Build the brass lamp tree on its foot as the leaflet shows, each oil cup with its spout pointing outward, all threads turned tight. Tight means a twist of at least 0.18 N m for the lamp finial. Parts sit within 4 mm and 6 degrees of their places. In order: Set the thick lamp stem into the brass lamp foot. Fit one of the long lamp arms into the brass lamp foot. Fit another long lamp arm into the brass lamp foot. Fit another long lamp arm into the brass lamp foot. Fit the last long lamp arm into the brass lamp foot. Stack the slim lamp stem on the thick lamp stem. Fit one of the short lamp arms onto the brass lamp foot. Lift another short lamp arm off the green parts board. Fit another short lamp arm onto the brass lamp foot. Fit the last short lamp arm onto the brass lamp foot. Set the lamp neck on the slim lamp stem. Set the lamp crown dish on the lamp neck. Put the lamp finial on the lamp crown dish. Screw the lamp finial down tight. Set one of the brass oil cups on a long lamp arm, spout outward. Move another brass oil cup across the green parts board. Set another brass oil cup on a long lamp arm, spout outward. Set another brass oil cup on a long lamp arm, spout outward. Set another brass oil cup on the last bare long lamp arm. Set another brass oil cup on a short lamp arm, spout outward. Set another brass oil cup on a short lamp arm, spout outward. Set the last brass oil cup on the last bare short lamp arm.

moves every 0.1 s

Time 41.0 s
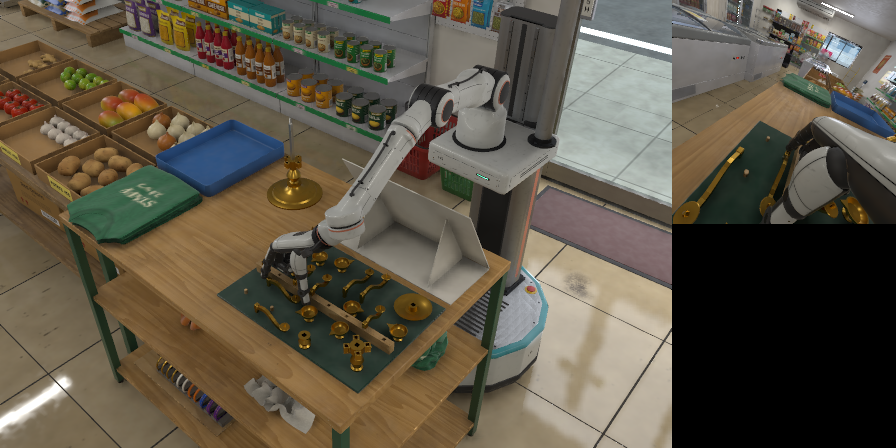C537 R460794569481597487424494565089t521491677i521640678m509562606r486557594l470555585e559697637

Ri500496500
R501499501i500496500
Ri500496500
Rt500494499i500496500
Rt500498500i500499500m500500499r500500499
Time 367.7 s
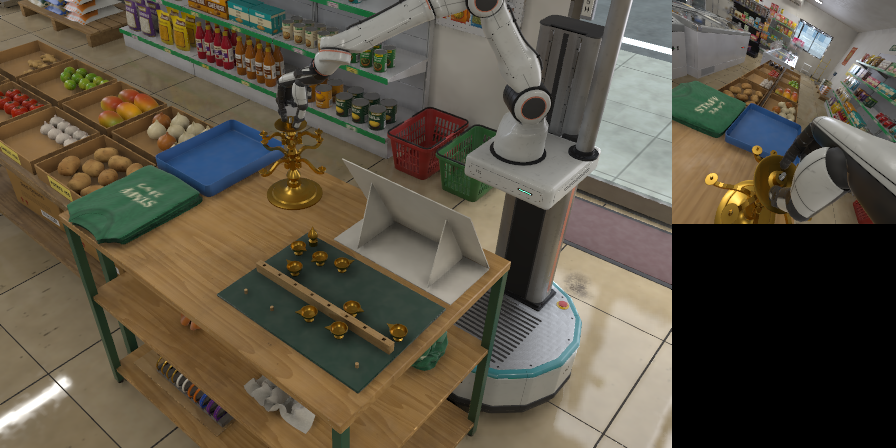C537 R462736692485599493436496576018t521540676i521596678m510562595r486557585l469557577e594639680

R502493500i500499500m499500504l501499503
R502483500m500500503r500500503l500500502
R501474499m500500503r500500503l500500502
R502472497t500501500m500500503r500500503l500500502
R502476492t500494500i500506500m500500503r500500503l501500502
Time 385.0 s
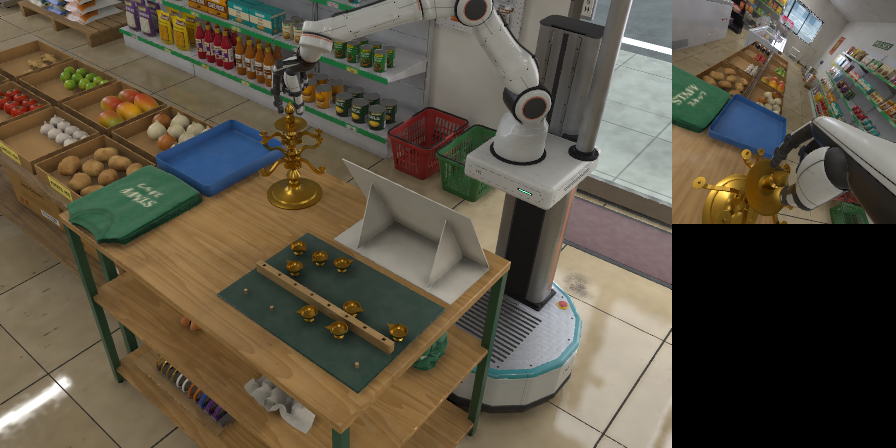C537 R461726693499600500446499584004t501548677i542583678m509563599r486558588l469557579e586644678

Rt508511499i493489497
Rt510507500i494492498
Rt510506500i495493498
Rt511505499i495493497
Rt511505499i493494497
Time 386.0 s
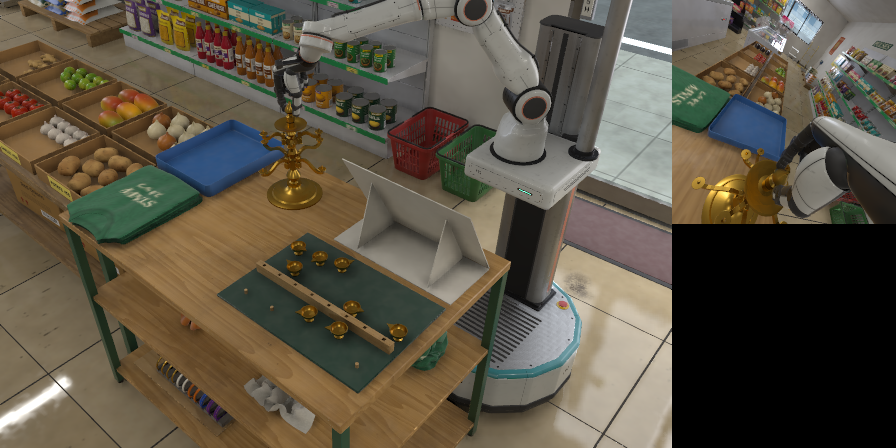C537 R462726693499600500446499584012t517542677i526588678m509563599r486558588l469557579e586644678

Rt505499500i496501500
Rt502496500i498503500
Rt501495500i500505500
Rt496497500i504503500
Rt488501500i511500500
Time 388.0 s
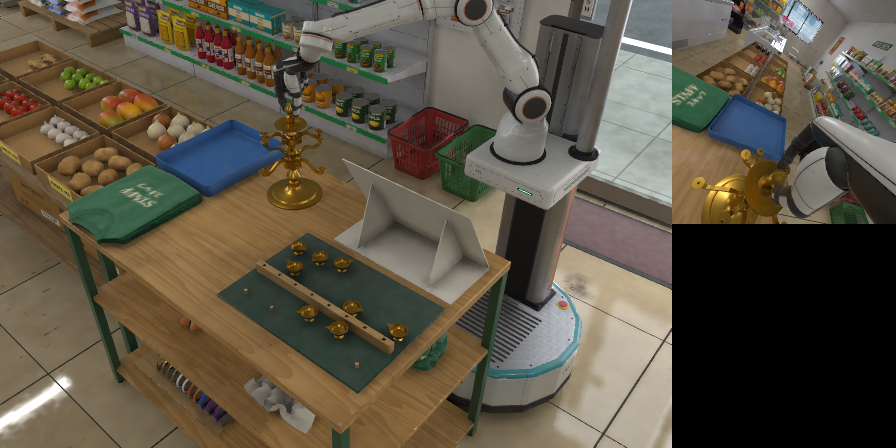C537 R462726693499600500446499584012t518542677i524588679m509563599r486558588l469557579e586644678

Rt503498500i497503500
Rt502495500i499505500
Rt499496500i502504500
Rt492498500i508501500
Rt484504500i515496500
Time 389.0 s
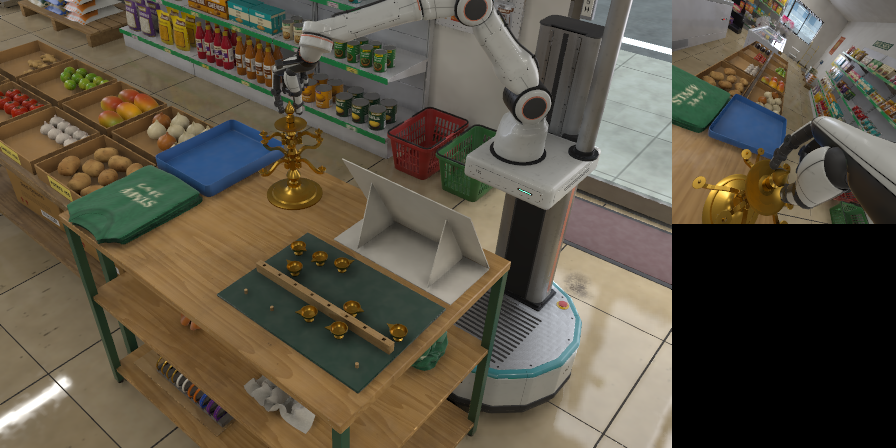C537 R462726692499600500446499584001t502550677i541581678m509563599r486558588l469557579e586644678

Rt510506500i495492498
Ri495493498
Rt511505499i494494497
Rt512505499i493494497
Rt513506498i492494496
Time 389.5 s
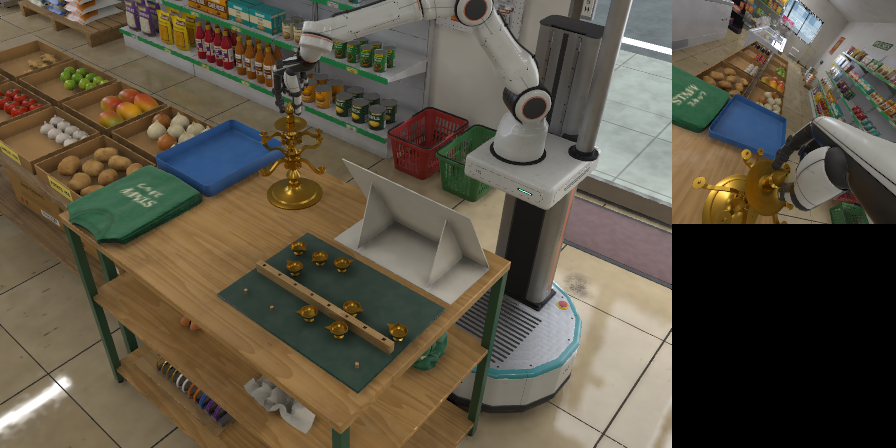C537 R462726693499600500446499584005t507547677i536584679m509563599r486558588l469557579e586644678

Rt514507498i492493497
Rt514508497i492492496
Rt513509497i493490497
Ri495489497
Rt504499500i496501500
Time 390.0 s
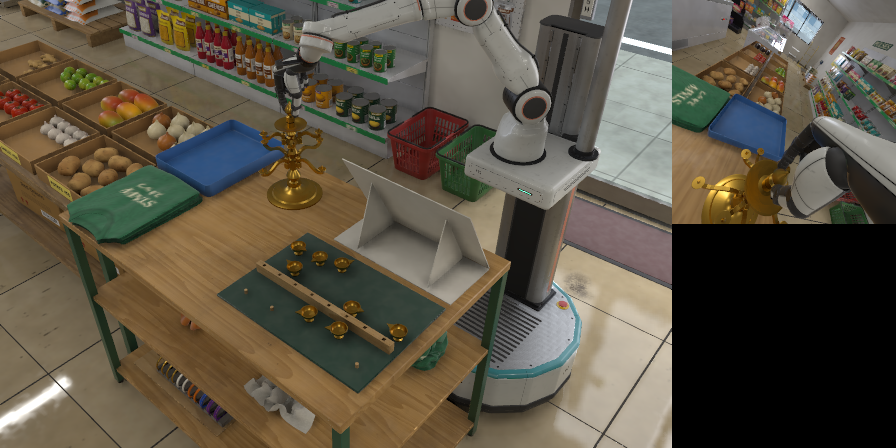C537 R462727693499600500446499584012t520542677i523589679m509563599r486558588l469557579e586644678

Rt501496500i498504500
Rt500495500i500504500
Rt495497500i506502500
Rt487502500i513498500
Rt482507500i517494500
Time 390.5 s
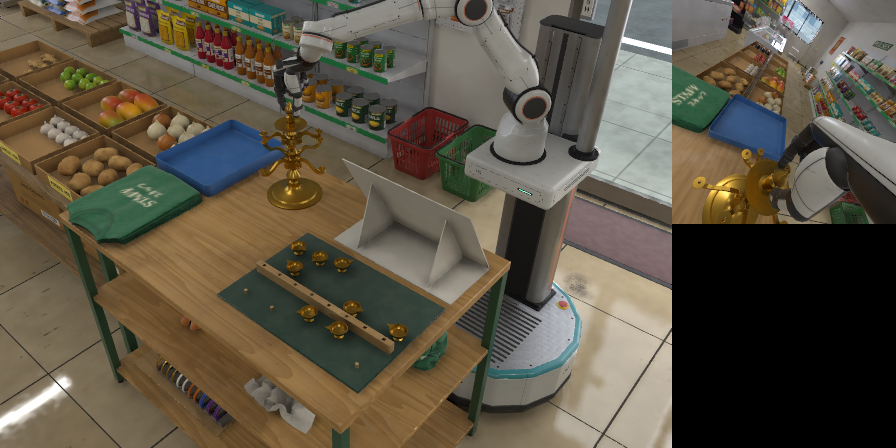C537 R462726692499600500446499584018t515538677i528593679m509563599r486558588l469557579e586644678

Rt484510500i515491500
Rt493510499i507491499
Rt502511499i498490498
Rt508512499i493488497
Rt510507500i494491498
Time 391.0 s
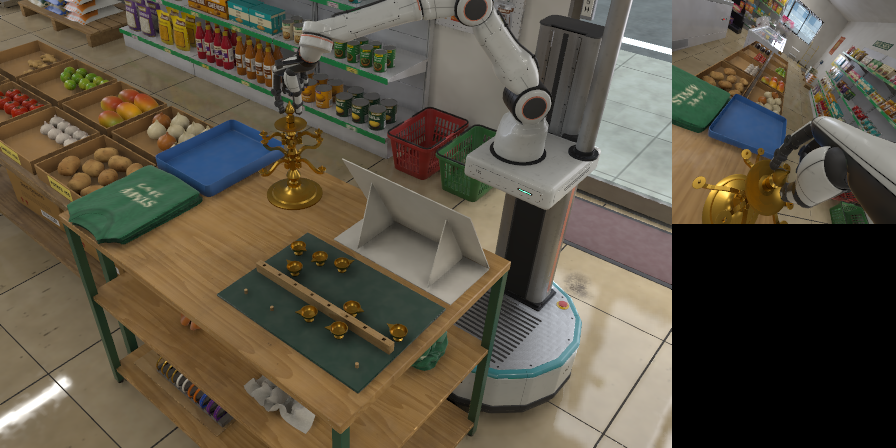C537 R462726692499600500446499584000t503551677i540581678m509563599r486558588l469557579e586644678

Rt510506500i495492498
Rt511505499i495493497
Rt511505499i493494497
Rt513506498i492494496
Rt513507498i491493497
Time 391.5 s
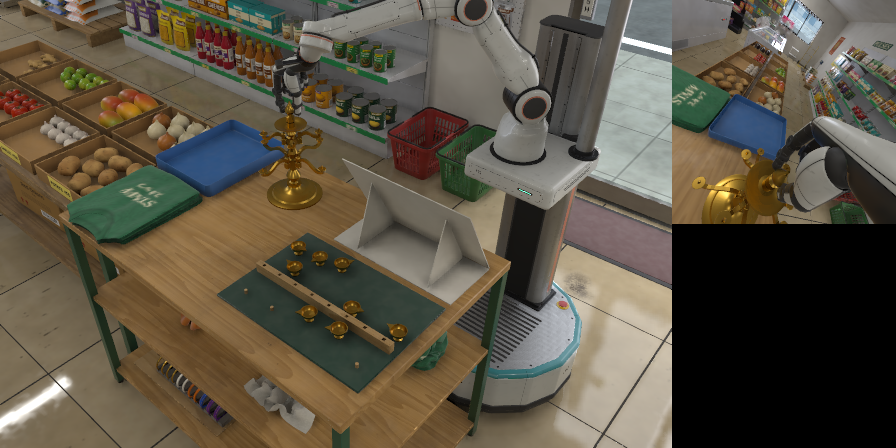C537 R462726693499600500446499584007t508546677i534585679m509563599r486558588l469557579e586644678

Rt514508497i492492496
Rt513509497i493491497
Rt511510497i494490497
Rt505499500i496500500
Rt503497500i498503500
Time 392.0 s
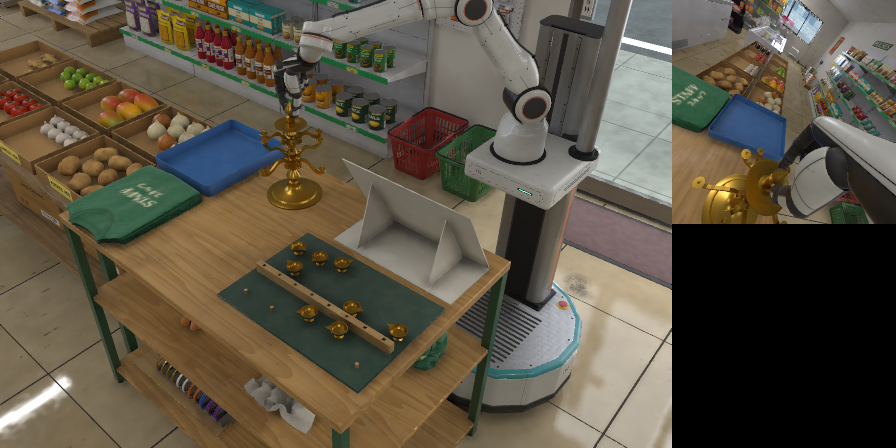C537 R462726693499600500446499584013t520542677i522590679m509563598r486558588l469557579e586644678

Rt501495500i500504500
Rt498497500i503503500
Rt490500500i510500500
Rt483505500i516495500
Rt482509500i517491500
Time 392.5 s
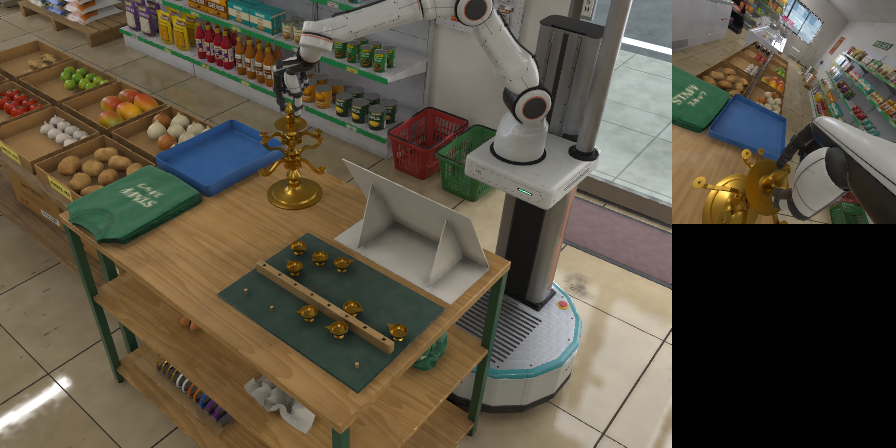C537 R462726692499600500446499584017t512539677i532592679m509563599r486558588l469557579e586644678

Rt489510499i510491499
Rt499511499i501491498
Rt507511499i495489498
Rt509511499i493489497
Rt510506500i495492498
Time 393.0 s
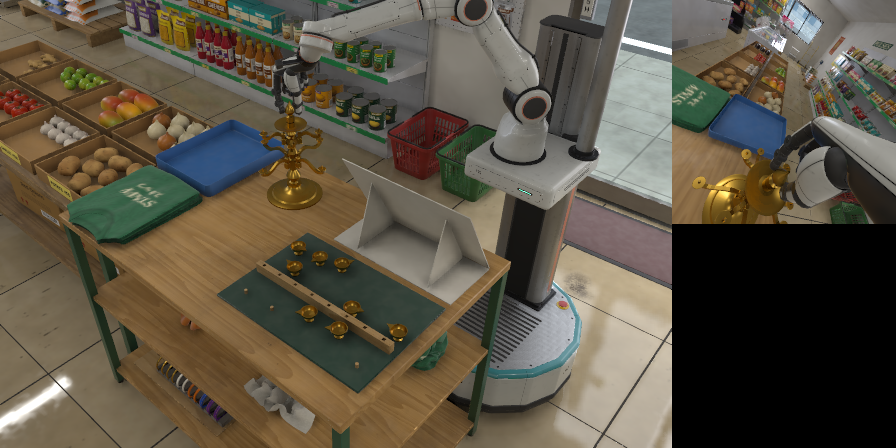C537 R462726693499600500446499584000t503550677i540581678m509563599r486558588l469557579e586644678

Ri495493498
Rt511505499i494494497
R502500500t512505499i492494497
Rt513506498i491494497
Rt514507498i492493497
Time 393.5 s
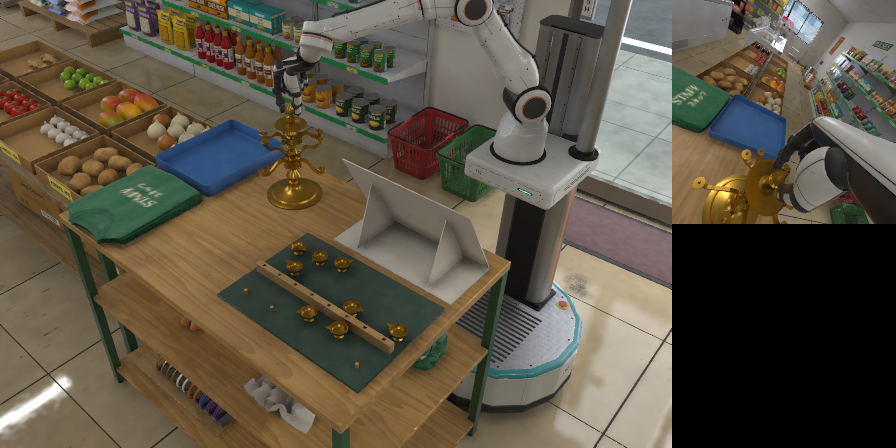C537 R461726693499600500446499584008t509545677i533586679m509563599r486558588l469557579e586644678

Rt514508497i493491496
Rt513510497i494490497
Ri496489497
Rt504498500i497501500
Rt501495500i499504500
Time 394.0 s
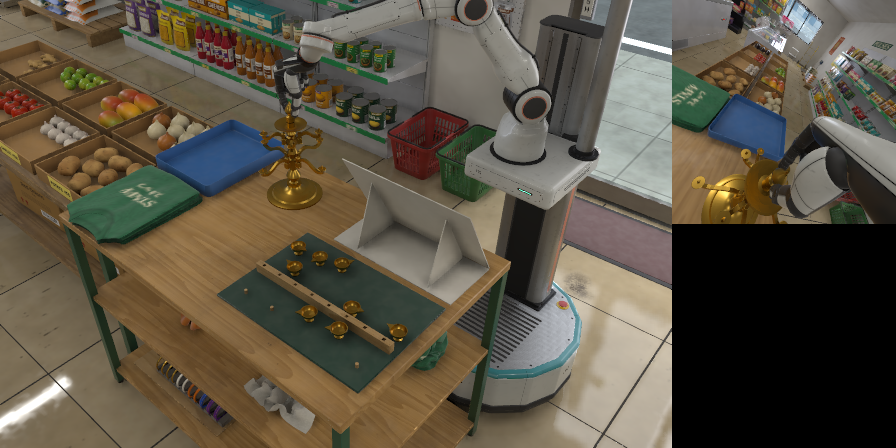C537 R462727693499600500446499584013t521542677i522590679m509563598r486558588l469557579e586644678

Rt499495500i501504500
Rt493498500i507502500
Rt485503500i513497500
Rt482508500i517493500
Rt486510499i513491499
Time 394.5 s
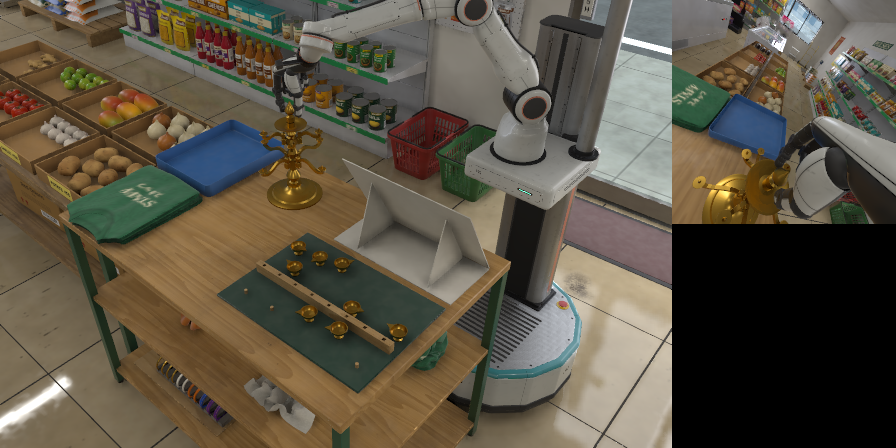C537 R462726692499600500446499584014t507541677i536590679m509563599r486558588l469557579e586644678

Rt495510499i505491499
Rt504511499i497489498
Rt509511499i494488497
Rt510507500i495491498
Rt510506500i495493498
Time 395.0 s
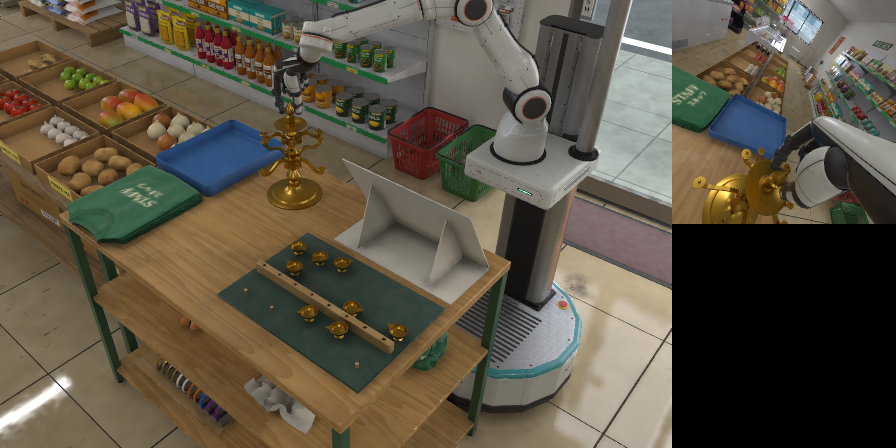C537 R462726693499600500446499584000t504551677i540581678m509563599r486558588l469557579e586644678

Rt511505499i494493497
Rt511505499i492493497
Rt513506498i492493496
Rt513507498i491493497
Rt513508497i492492496
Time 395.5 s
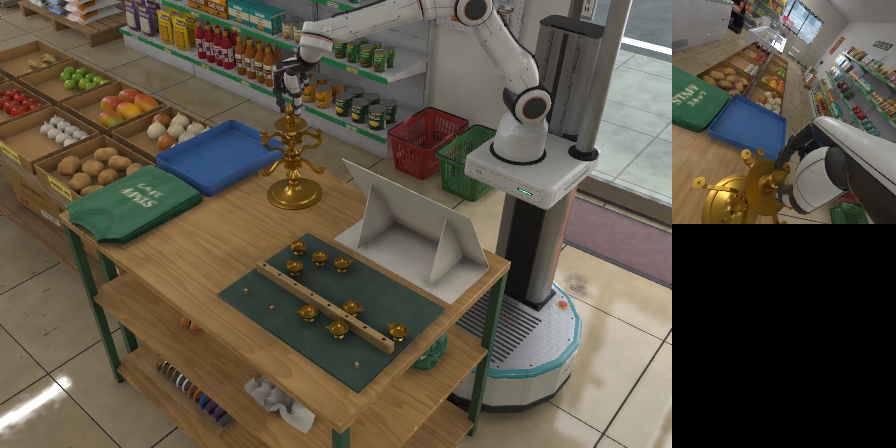C537 R462727693499600500446499584009t511545677i531587679m509563599r486558588l469557579e586644678

Rt513509497i493491497
Ri495490497
Rt505499500i496501500
Rt502496500i498503500
Rt501495500i500504500
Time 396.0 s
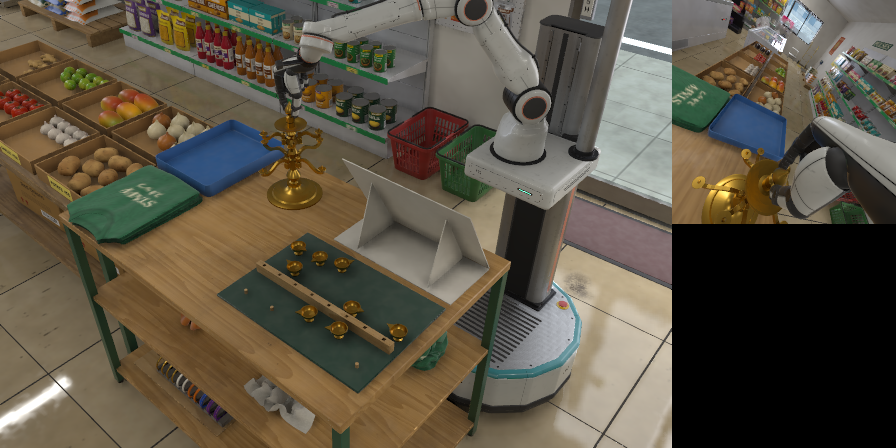C537 R462727693499600500446499584015t521541677i522591679m509563599r486558588l469557579e586644678

Rt496497500i504503500
Rt488501500i511499500
Rt482506500i516494500
Rt483510500i516491500
Rt491510499i509491499
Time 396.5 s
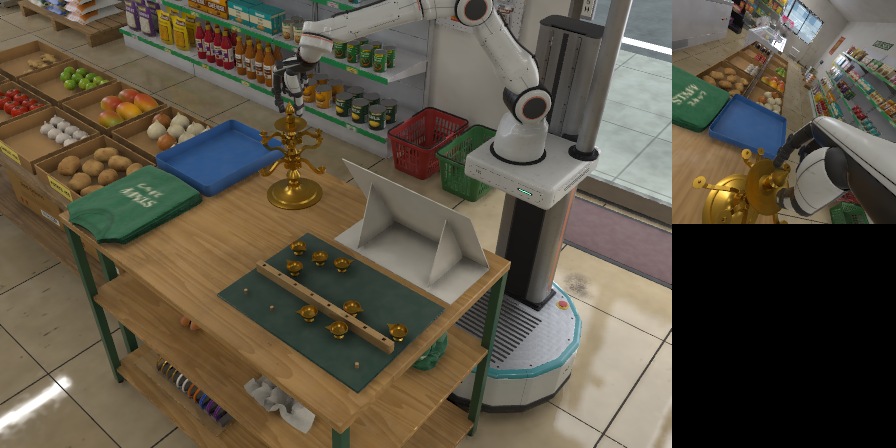C537 R462726692499600500446499584011t504543677i539588679m509563599r486558588l469557579e586644678

Rt501511499i500490498
R501499500t508511499i494489497
Rt509510499i493489497
Rt510506500i495492498
Rt510505500i495493498
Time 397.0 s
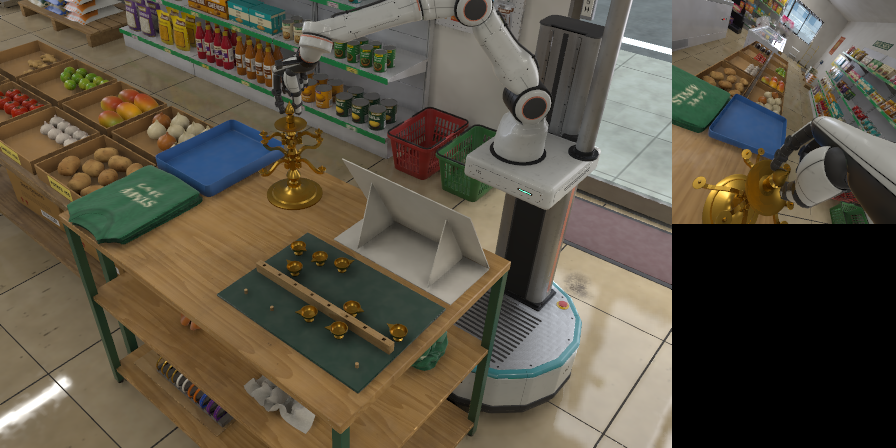C537 R461726692499600500446499584000t503551677i539581678m509563599r486558588l469557579e586644678

Rt512504499i494494497
Rt513505499i493494497
Rt514506498i492494497
Rt514507498i491493497
Rt514509497i492491497
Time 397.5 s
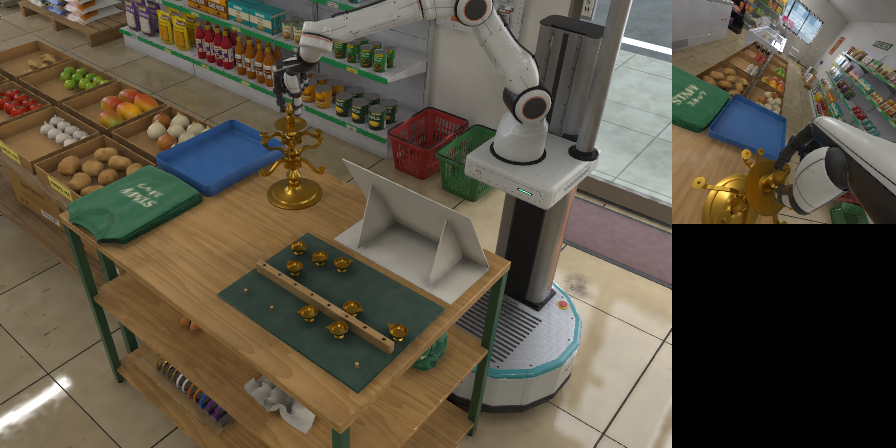C537 R462727693499600500446499584010t512544677i530588679m509563599r486558588l469557579e586644678

Rt513510497i494490497
Ri497489497
Rt504498499i498502499
Rt501495500i499505500
Rt498496500i501504500
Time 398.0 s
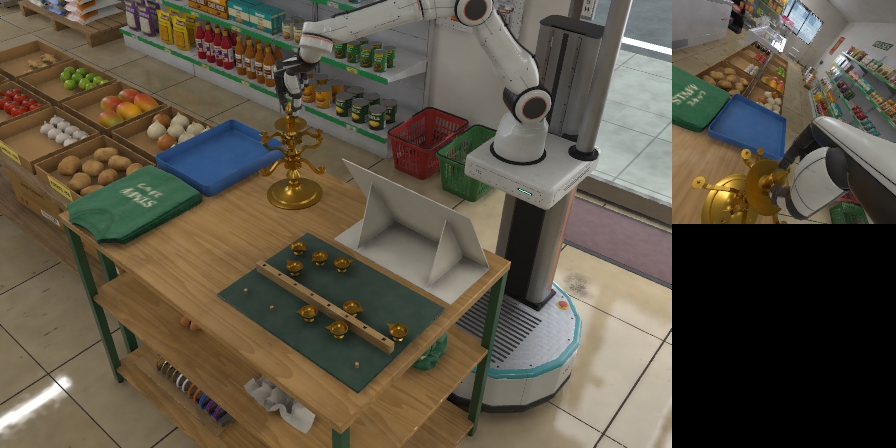C537 R462727693499600500446499584016t521540677i522591678m509563599r486558588l469557579e586644678

Rt491498500i508501500
Rt484504500i515496500
Rt482509500i518492500
Rt488510500i512491500
Rt497510500i503491499
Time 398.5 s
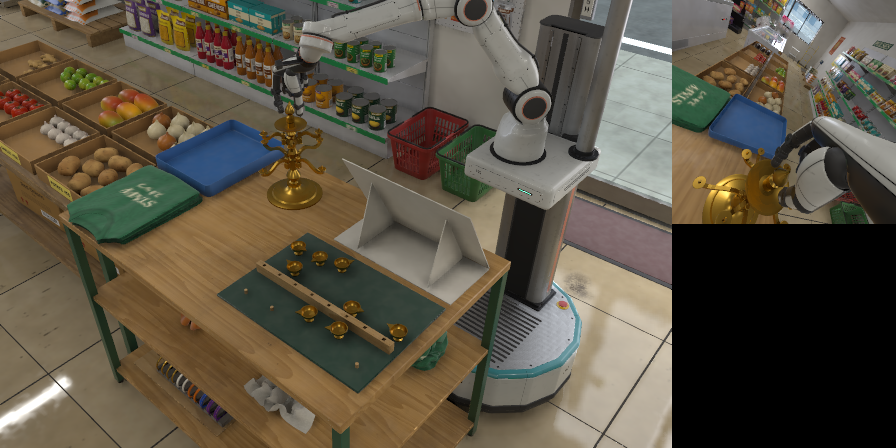C537 R462727692499600500446499584008t502545677i542586679m509563599r486558588l469557579e586644678

Rt506511499i496489497
Rt509511499i493489497
Rt510507500i495492498
Rt510506500i495493498
Rt511505499i494493497
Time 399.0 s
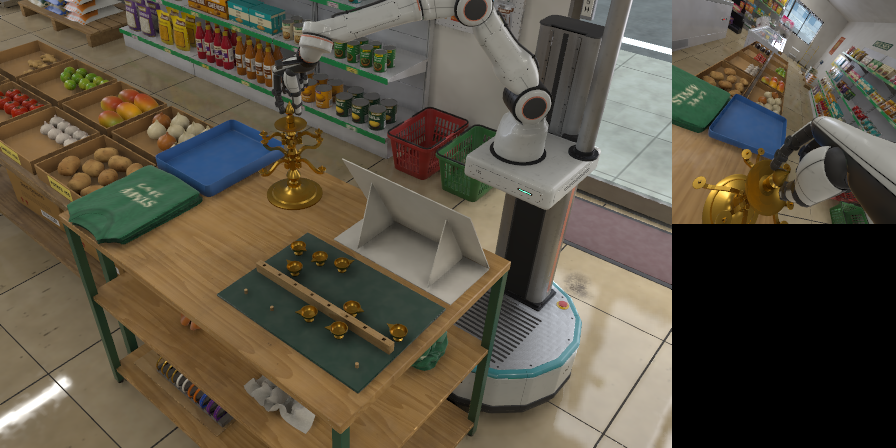C537 R462726692499600500446499584001t504549677i539582679m509563599r486558588l469557579e586644678

Rt512505498i493494497
Rt513506498i492494497
Rt513507497i491493496
Rt513509497i491492496
Rt512510497i493491497
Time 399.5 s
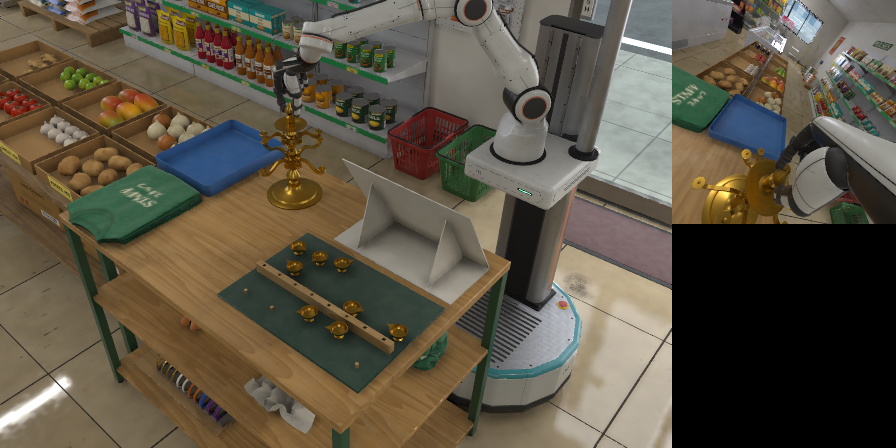C537 R461727693499600500446499584011t515543677i527588678m509563599r486558588l469557579e586644678

Rt510511497i496490497
Rt504499500i497501500
Rt502496500i499504500
Rt500495500i500504500
Rt495497500i506502500
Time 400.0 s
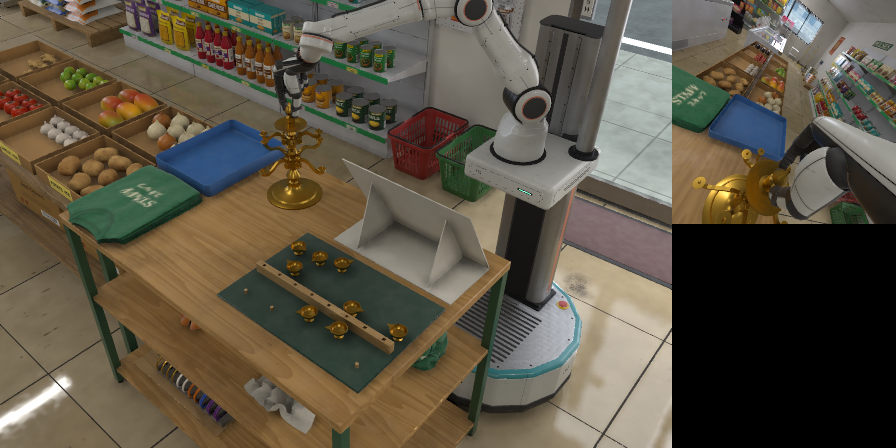C537 R461726692499600500446499584017t521539677i522592678m509563599r486558588l469557579e586644678

Rt487502500i513498500
Rt482507500i517494500
Rt484510500i515491500
Rt493510499i507491499
Rt502511499i498490498
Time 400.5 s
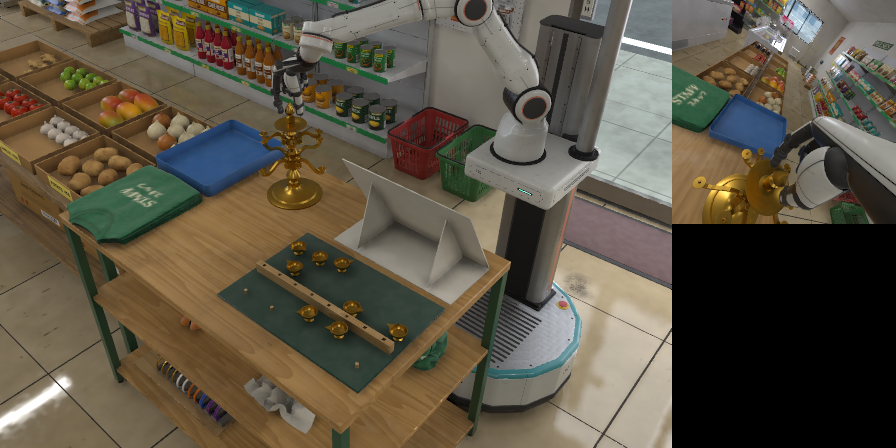C537 R462726692499600500446499584006t501547677i543584678m509563599r486558588l469557579e586644678

Rt508512499i493488497
Rt510507500i494492498
Rt510506500i495493498
Rt511505499i495493497
Rt512505498i494494497
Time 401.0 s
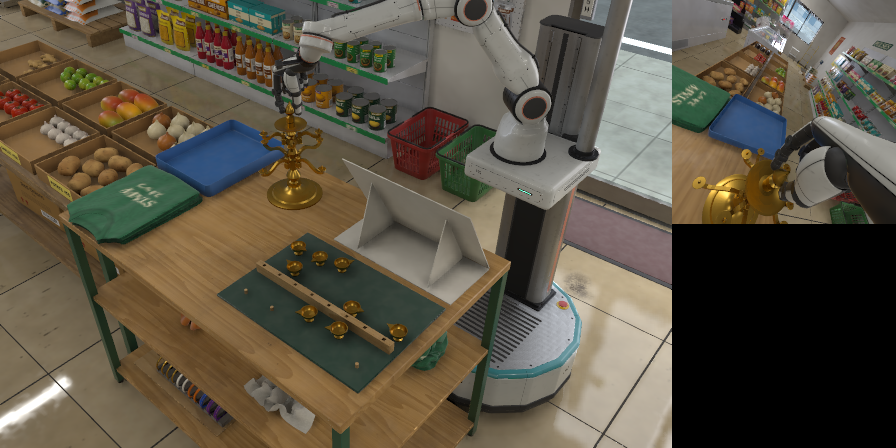C537 R461726693499600500446499584002t505549677i538582678m509563599r486558588l469557579e586644678

Rt512506498i492494497
Rt513506498i491493497
R502499500t514508498i492492497
Rt514509497i493491497
Rt512511497i495490497
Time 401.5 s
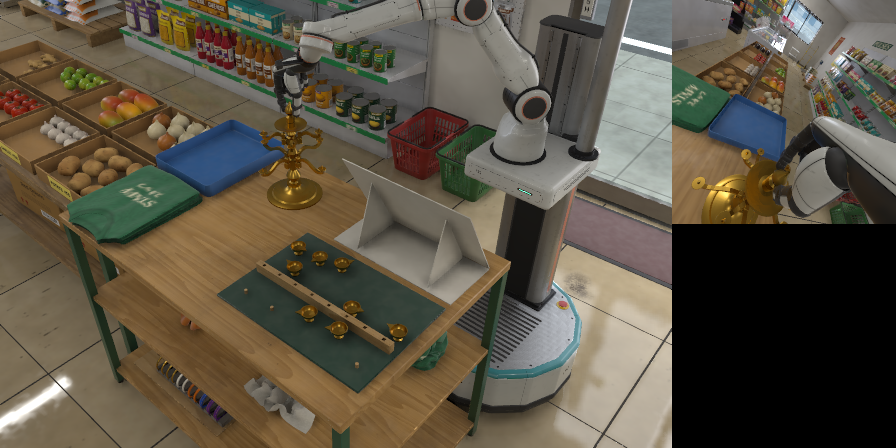C537 R462727693499600500446499584012t516542677i527588679m509563599r486558588l469557579e586644678

Rt505500500i495501500
Rt502498500i497503500
Rt501496500i499505500
Rt498497499i503503499
Rt490499500i510500500
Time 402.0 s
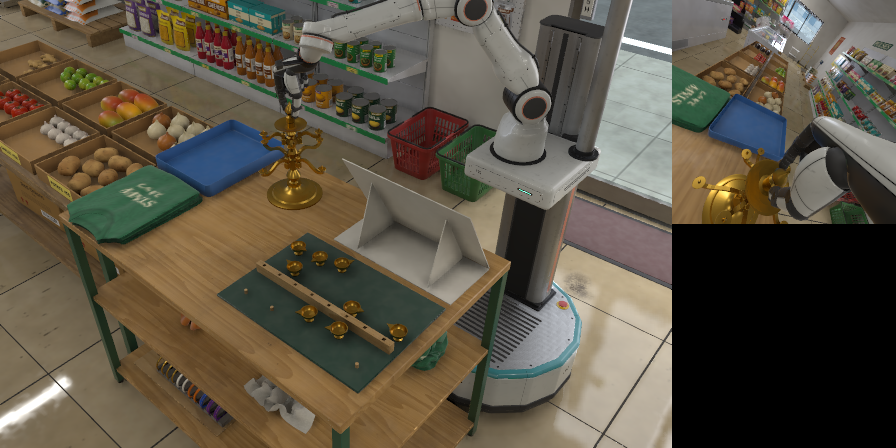C537 R462727693499600500446499584018t521538677i523593678m509563599r486558588l469557579e586644678

Rt483505500i516495500
Rt482509500i517491500
Rt489510499i510491499
Rt499510500i501491499
Rt507511499i495489498
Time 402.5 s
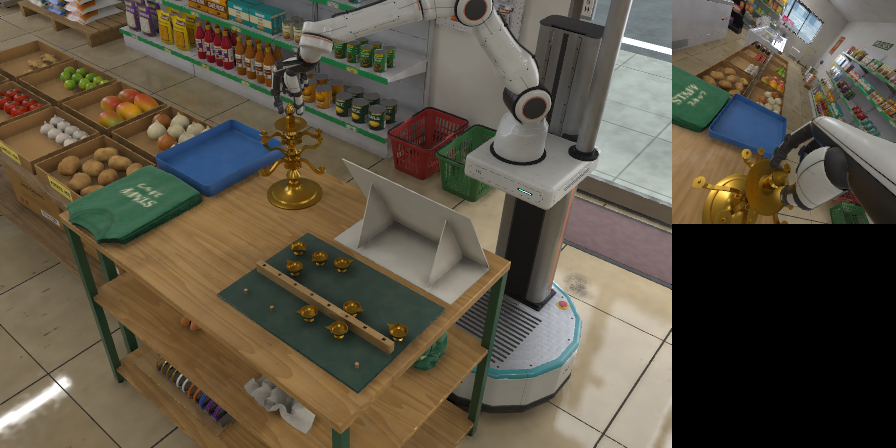C537 R462727693499600500446499584003t501548677i542583678m509563599r486558588l469557579e586644678

Rt509511499i493489497
Rt510506500i495492498
Ri495493497
Rt511505499i494493497
Rt512505498i492494497
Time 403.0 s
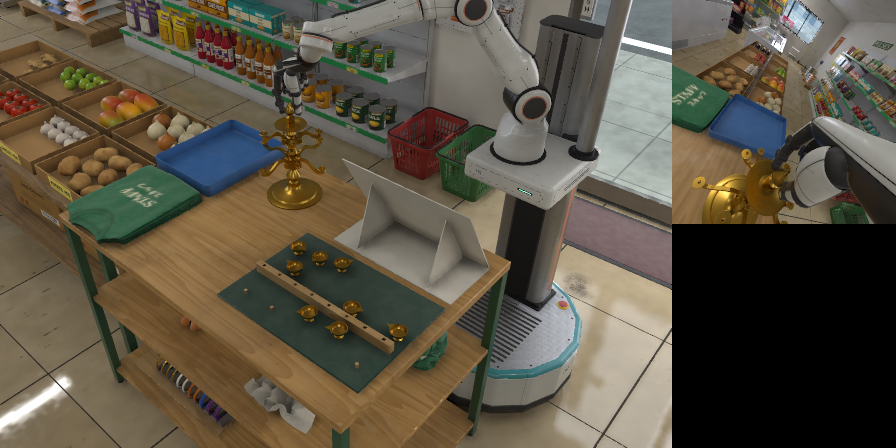C537 R462727693499600500446499584003t505549677i538583679m509563599r486558588l469557579e586644678

Rt514506498i492493497
Rt514507497i492492496
Rt513509497i492492496
Rt512510497i493491497
Rt510511497
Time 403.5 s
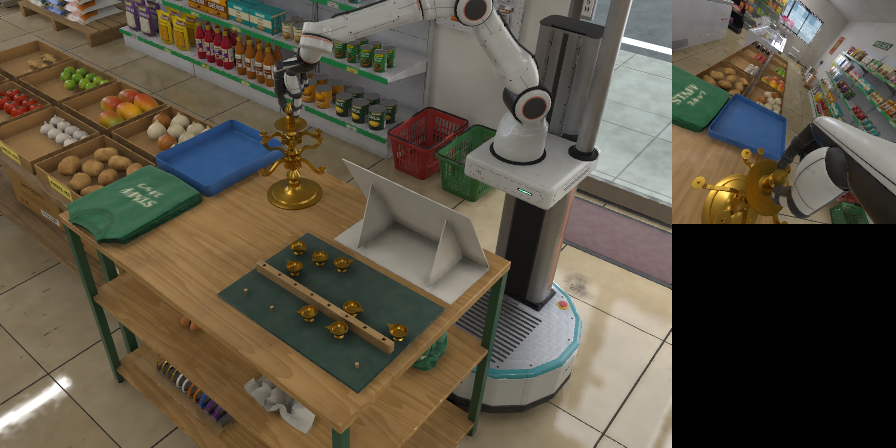C537 R462727693499600500446499584012t518542677i524589678m509563599r486558588l469557579e586644678

Rt504498500i498502500
Rt502495500i499504500
Rt499496500i500504500
Rt493498500i507502500
Rt485503500i514498500
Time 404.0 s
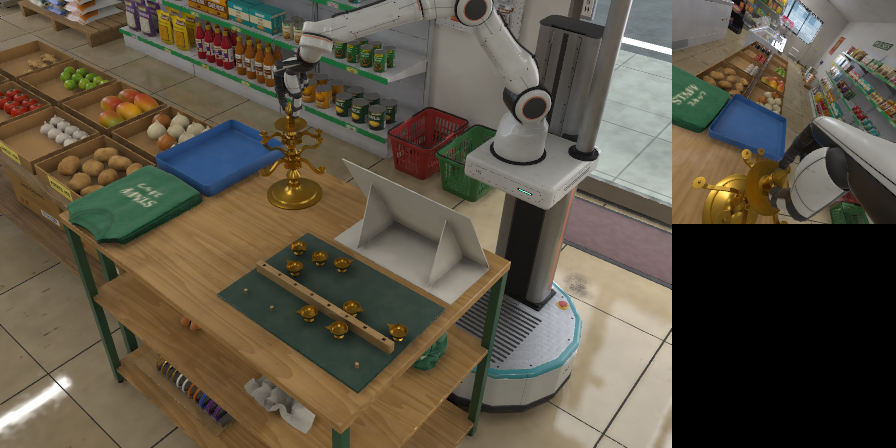C537 R462727693499600500446499584019t519538677i524593678m509563599r486558588l469557579e586644678

Rt482508500i518493500
Rt486510500i513491500
Rt495510499i505490499
Rt504511499i497489498
Rt509511499i494488497
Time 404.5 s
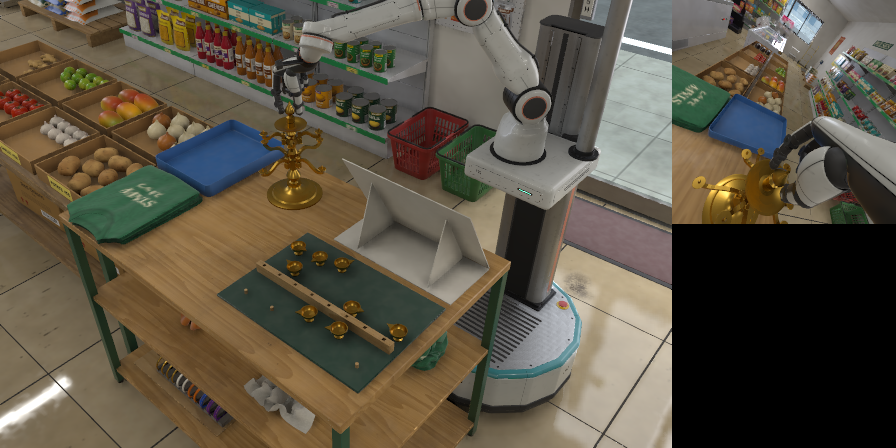C537 R462727693499600500446499584001t502550677i541581678m509563599r486558588l469557579e586644678

Rt510507500i494492498
hold
Rt511505499i494494497
Rt512505499i493494497
Rt513505498i492494497
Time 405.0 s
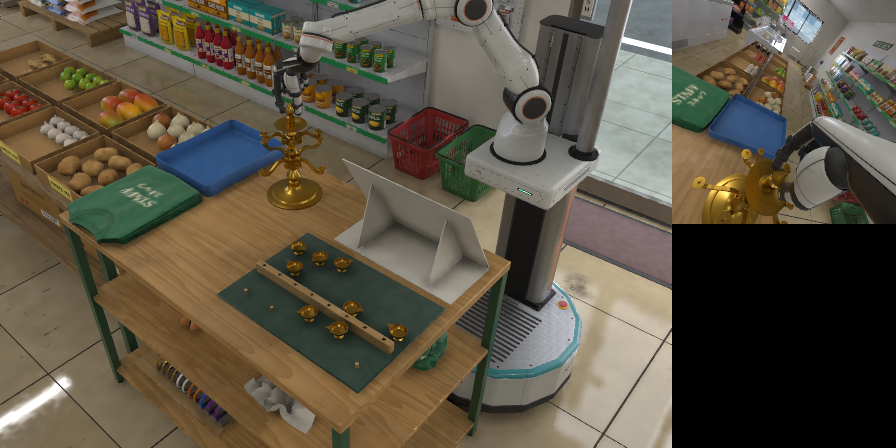C537 R462727693499600500446499584005t507547677i536584679m509563599r486558588l469557579e586644678

Rt513507498i491493497
Rt514508497i492492496
Rt513510497i493491497
Rt511511497i495490497
Rt505499500i496501500
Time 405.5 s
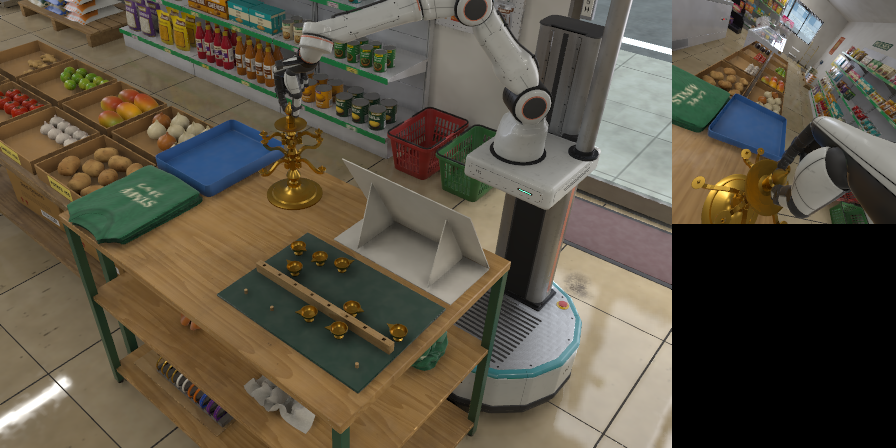C537 R462727693499600500446499584012t519542677i524589679m509563599r486558588l469557579e586644678

Rt502496500i498503500
Rt501495500i500504500
Rt496497499i504503499
Rt488501500i511500500
Rt482506500i516495500
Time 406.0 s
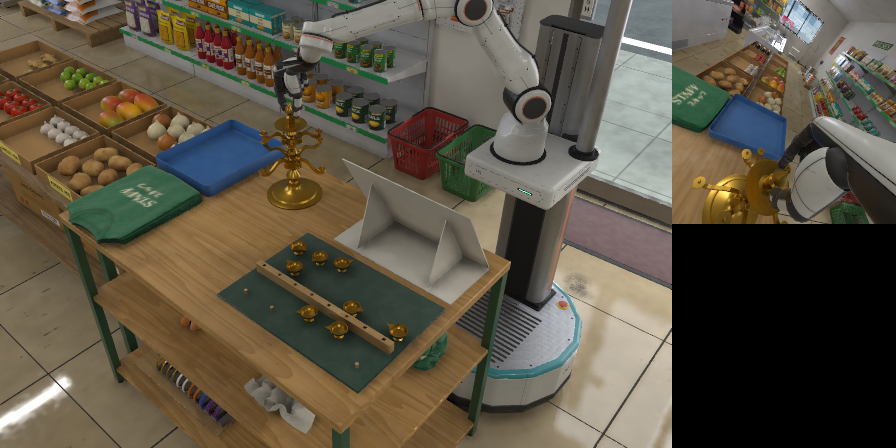C537 R462727693499600500446499584019t516538677i527593678m509563599r486558588l469557579e586644678

Rt483510500i516491500
Rt491510499i509490499
Rt501511499i500490498
Rt508511499i494489498
Rt509511499i493489497
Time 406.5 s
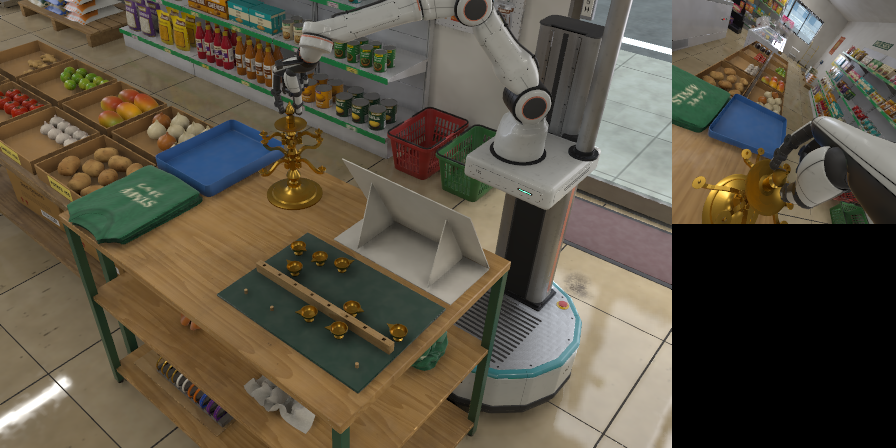C537 R462727693499600500446499584001t503550676i540581678m509563599r486558588l469557579e586644678

Rt510506500i495492498
Rt511505500i495493498
R502500500t512505499i494494497
Rt513505499i492494497
Rt514506498i492493497
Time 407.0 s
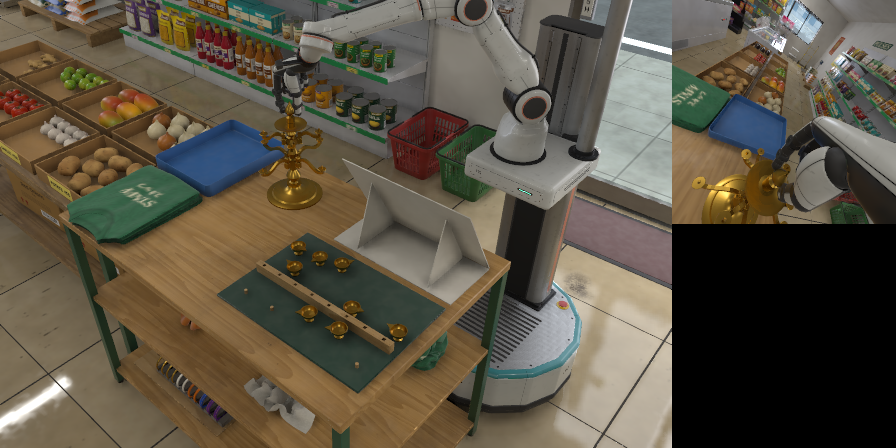C537 R462727693499600500446499584006t507547677i535585679m509563599r486558588l469557579e586644678

Rt514507498i492492497
Rt513509497i492491497
Rt512510497i494490497
Ri496490497
Rt504498500i498502500
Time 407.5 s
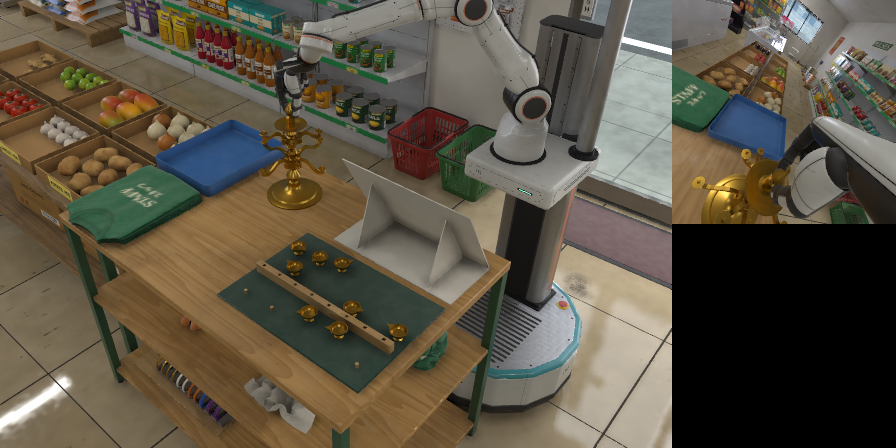C537 R462727693499600500446499584012t520542677i523589679m509563599r486558588l469557579e586644678

Rt502495500i499505500
Rt499496500i502504500
Rt491498499i508501499
Rt484504500i515496500
Rt481509500i517492500
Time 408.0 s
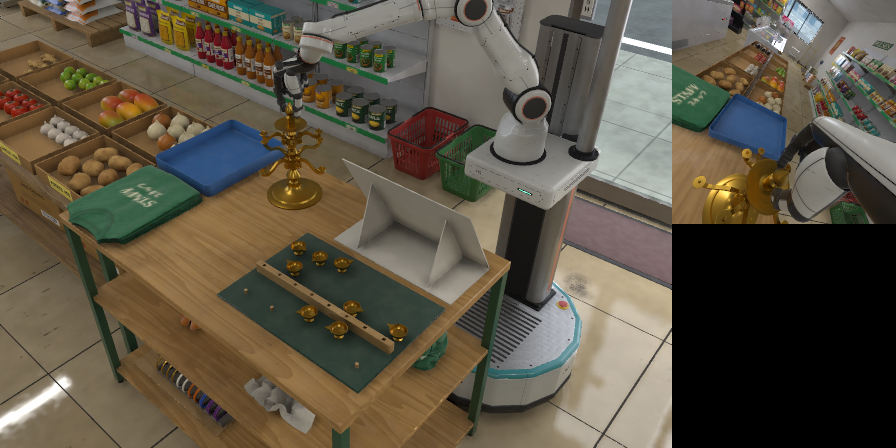C537 R462727692499600500446499584017t513539677i531592678m509563599r486558588l469557579e586644678

Rt487510500i512491500
Rt497510500i503491499
Rt506511499i496490498
Rt509511499i493489497
Rt510506500i495492498
